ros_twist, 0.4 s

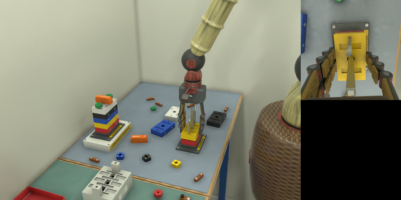R 425 8 71, 1 0 -100, -100 9 -1, 57. Camera 244 1006 705, 29 -84 -45, -95 -30 -5

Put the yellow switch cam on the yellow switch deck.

twist: {linear: {x: 0.002, y: 0.000, z: -0.002}, angular: {x: 0.00, y: 0.02, z: 0.00}}
gripper: {position: 0.069}
